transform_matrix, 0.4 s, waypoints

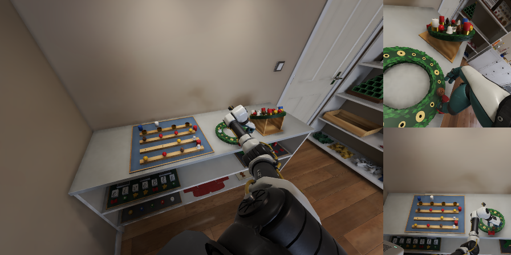R 323 -776 898, 0 0 -100, -34 -94 0, 60, tips 15 9 125, 24 84 126, 7 84 126, -10 41 60, -21 39 55. Base. Camera 70 -65 1473, 58 -52 -63, -66 -75 2
matrix: 0.940 -0.341 0.003 0.323 -0.341 -0.940 0.002 -0.776 0.002 -0.003 -1.000 0.898; gripper: 0.060; thumb: 0.015 0.009 0.125; index: 0.024 0.084 0.126; middle: 0.007 0.084 0.126; ring: -0.010 0.041 0.060; little: -0.021 0.039 0.055
base: 0.000 0.000 0.000

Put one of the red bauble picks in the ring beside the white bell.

matrix: 0.960 -0.281 0.003 0.356 -0.281 -0.960 -0.003 -0.701 0.004 0.002 -1.000 0.923; gripper: 0.064; thumb: 0.015 0.006 0.124; index: 0.024 0.086 0.125; middle: 0.006 0.086 0.125; ring: -0.010 0.041 0.063; little: -0.021 0.039 0.058
